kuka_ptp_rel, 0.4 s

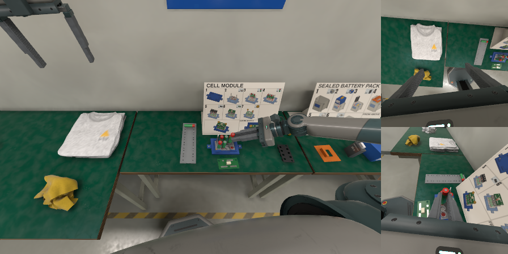R joints 49 81 -87 114 138 -22 95, 471 -313 932, 34 74 -58, 90 -43 -2, 17. L joints 120 38 -102 86 112 -98 47, 636 257 1301, 0 0 -100, 0 -100 0, 128. Torso joints 816. Base. Camera 127 -18 1533, 60 -13 -79, -22 -98 0

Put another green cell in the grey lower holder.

R: PTP_REL {A1 -0.35, A2 0.09, A3 0.14, A4 0.09, A5 0.55, A6 0.49, A7 -0.75}
R: GRIP(0.4)
L: PTP_REL {A1 0.07, A2 0.06, A3 0.02, A4 0.16, A5 0.02, A6 -0.01, A7 0.11}
